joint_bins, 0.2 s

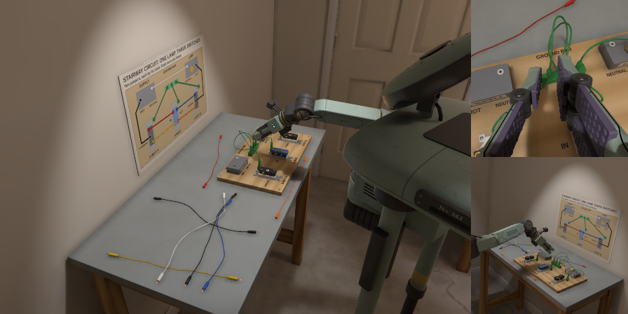R joints 79 98 -76 119 -101 56 34, 791 -80 131, 72 19 -67, 25 -97 0, 17. Torso joints 618. Base. Camera -180 715 823, 69 -48 -54, -58 -81 -2

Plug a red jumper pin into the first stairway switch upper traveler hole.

107 153 135 110 155 159 145 36 128 128 128 128
